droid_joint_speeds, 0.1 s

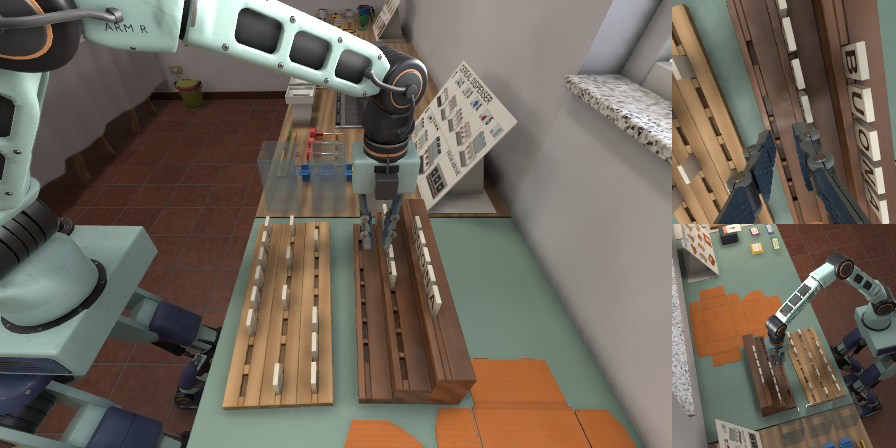R joints 8 37 31 83 -20 65 -65, 574 120 157, 1 0 -100, 100 3 1, 22. Torso joints 268. Base. Camera 518 -292 580, -3 72 -69, 100 3 -2

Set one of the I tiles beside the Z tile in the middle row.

[-0.15, -0.24, 0.09, 0.54, 0.07, -0.25, 0.29, 0.84, 0.000, 0.000, 0.000, 0.00]
